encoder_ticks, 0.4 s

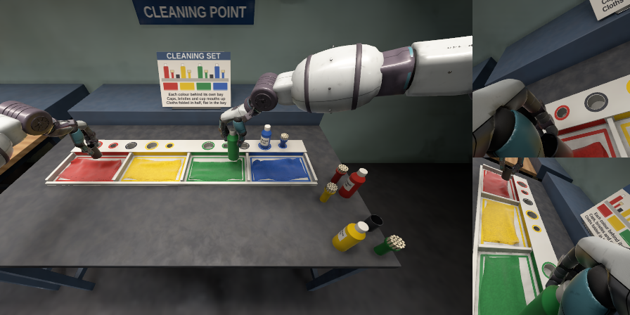R joints 127 34 -116 102 85 -35 20, 736 13 191, -1 0 -100, 62 79 -1, 42, tips 21 25 153, 30 88 154, 6 87 154. L joints 69 74 -48 88 59 -56 34, 749 634 137, 0 0 -100, -96 -29 0, 32, tips 22 -31 153, 30 -83 155, 6 -83 155. Torso joints 473. Base. Head 0 46. Camera 201 0 636, 70 0 -72, 0 -100 0
3495,2433,732,3208,3019,1651,2279,42,21,25,153,30,88,154,6,87,154,2828,2888,1506,3051,2725,1415,2430,32,22,-31,153,30,-83,155,6,-83,155,473,0,0,2048,2047,2569

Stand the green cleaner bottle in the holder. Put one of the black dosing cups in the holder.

3469,2320,746,3073,3008,1639,2350,27,22,40,151,29,79,152,6,82,153,2882,2799,1496,2995,2690,1377,2398,17,23,-46,150,29,-73,153,6,-79,154,473,0,0,2048,2049,2569
